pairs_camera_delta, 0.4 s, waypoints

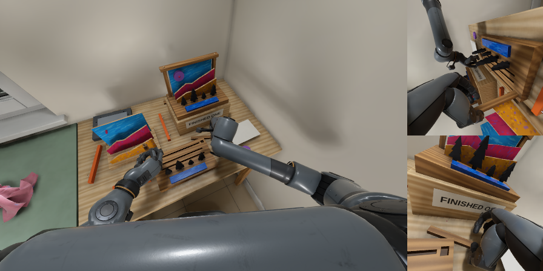R 42 -9 722, -14 54 83, 10 -83 56, 9, tips 17 28 107, 26 64 109, 6 44 75, -13 40 67. L -202 72 540, -38 -49 78, -91 35 -21, 25, tips 17 -26 124, 25 -67 124, 6 -67 124, -13 -40 66. Base. Head -4 57. Camera 638, 0 -54 -84

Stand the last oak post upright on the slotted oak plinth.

R: position x=-1 y=+22 z=+31 rotation rx=+0.1 ry=+0.0 rz=+0.0 grip=+1 thumb thumb_x=+0 thumb_y=+0 thumb_z=+0 index index_x=+0 index_y=-1 index_z=+0 middle middle_x=+0 middle_y=+0 middle_z=+0 ring ring_x=+0 ring_y=+1 ring_z=-1 | L: position x=+0 y=+0 z=+0 grip=+1 thumb thumb_x=+0 thumb_y=+0 thumb_z=+0 index index_x=+0 index_y=+0 index_z=+0 middle middle_x=+0 middle_y=+0 middle_z=+0 ring ring_x=+0 ring_y=+0 ring_z=+0 | base forward=+0 left=+0 turn_left=+0.0
